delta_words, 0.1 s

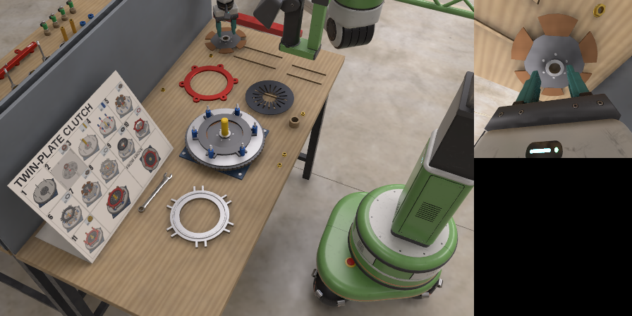R -43 1203 1631, 1 100 -1, -96 1 -28, 52. Base. Camera 1250, 0 79 62, 100 0 0

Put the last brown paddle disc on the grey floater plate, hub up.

R left 3 down 15 near 2 tipright 1 B500500500
